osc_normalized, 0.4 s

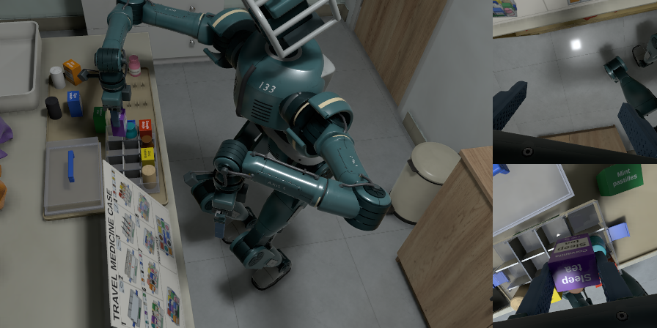R 440 -213 957, 0 0 -100, -57 -82 0, 47. L 381 269 1022, 0 0 -100, -72 -69 0, 110. Base. Camera 783 780 2008, -42 -48 -77, -82 57 9

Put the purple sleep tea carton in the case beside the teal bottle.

[-0.065, 0.222, -0.016, -0.005, 0.002, 0.233, 0.19, 0.000, 0.000, 0.000, 0.000, 0.000, 0.000, -1.00, 0.000, 0.000, 0.000]
